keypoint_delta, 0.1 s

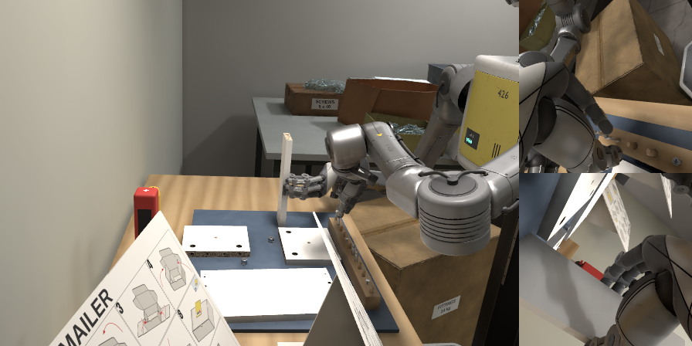R 100 466 1176, -100 -1 -7, 7 0 -100, 59, tips 12 13 134, 25 88 135, 6 88 135, -11 89 131. L 241 493 1087, -19 97 14, -62 0 -78, 7, tips 16 -34 134, 17 -67 135, 7 -47 80, -11 -43 71. Base. Camera 590, 2 35 94, 100 -6 0

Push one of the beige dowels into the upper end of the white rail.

R500502500501500485499500514t501552483i498469493m500483497r500492499 L498510502497501496503501503t500500500i500499500m500499500r501500500 B500500500
